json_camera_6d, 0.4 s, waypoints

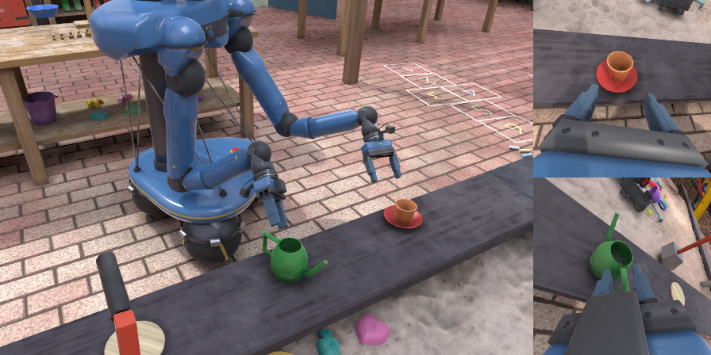R 33 124 1152, 25 88 -40, -45 -26 -85, 38. L 400 -4 1391, 22 94 -27, -96 15 -25, 80. Camera 849, 1 -84 -53
{"right": {"position": [0.033, 0.124, 1.152], "rotation": [0.858, -0.392, -0.332, -0.450, -0.260, -0.854], "gripper": 0.038}, "left": {"position": [0.400, -0.004, 1.391], "rotation": [0.192, -0.318, -0.928, -0.956, 0.154, -0.250], "gripper": 0.080}}

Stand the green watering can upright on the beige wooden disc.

{"right": {"position": [0.012, 0.167, 1.148], "rotation": [0.857, -0.386, -0.343, -0.458, -0.264, -0.849], "gripper": 0.038}, "left": {"position": [0.400, -0.004, 1.391], "rotation": [0.192, -0.318, -0.928, -0.956, 0.154, -0.250], "gripper": 0.080}}
